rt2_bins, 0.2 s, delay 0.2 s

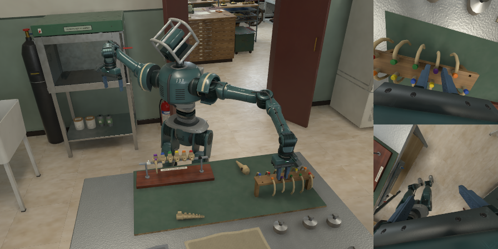R 289 -300 415, 0 0 -100, 0 -100 0, 110. L 277 725 134, -1 0 -100, 65 -76 -1, 28. Base. Camera 1482 947 1079, -74 -46 -49, -51 86 -3

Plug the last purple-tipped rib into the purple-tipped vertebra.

0 128 128 128 128 128 128 0 128 128 128 128 128 128 190 128 128 128
